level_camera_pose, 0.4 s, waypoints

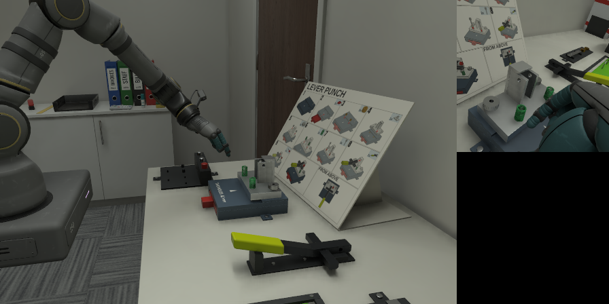R -18 275 858, 44 87 23, 50 -3 -86, 20, tips 13 16 105, 13 62 105, 5 36 62. Base. Camera 385, 0 31 95, 100 1 0
R496569464544587523550497414020t500500500i500500500m500500500 B500500500

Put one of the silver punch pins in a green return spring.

R479572490500600500566500425020
